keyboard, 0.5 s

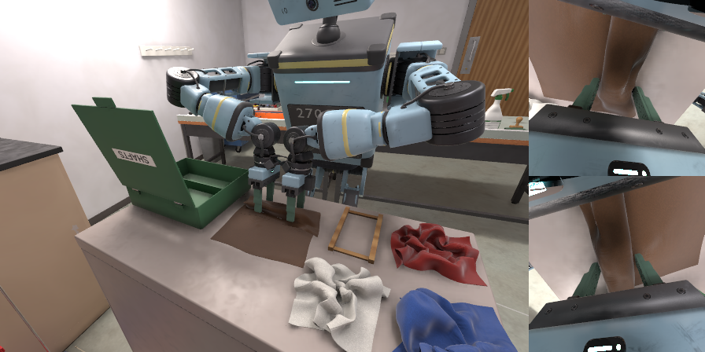R -21 397 623, -8 99 -15, -47 -17 -87, 62. L 69 398 573, -8 98 -16, 47 17 86, 61. Base. Camera 420, -2 44 90, 100 5 0

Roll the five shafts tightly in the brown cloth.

R> f1 s1 x4 L> f1 x7
